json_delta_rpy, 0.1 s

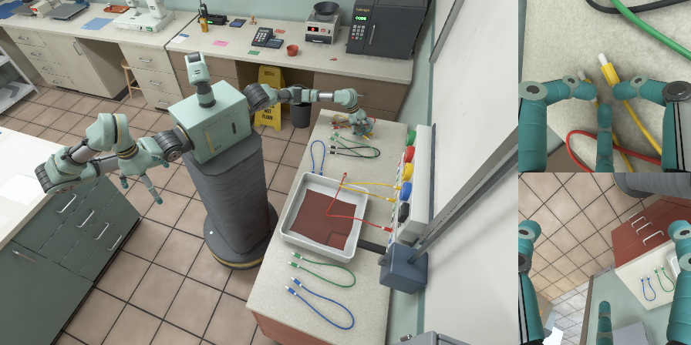R 218 -344 441, 0 0 -100, 57 82 0, 142, tips 0 -82 147, 71 41 147, -71 41 147. L 323 724 26, 54 19 -82, -10 -95 -29, 20, tips 0 18 132, 16 -9 133, -16 -9 132. Base. Camera 870 -338 1132, -52 33 -79, 62 78 -8

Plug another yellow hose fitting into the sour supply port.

{"left": {"position": {"x": 0.4, "y": 0.1, "z": -2.7}, "grip": 0.15}}
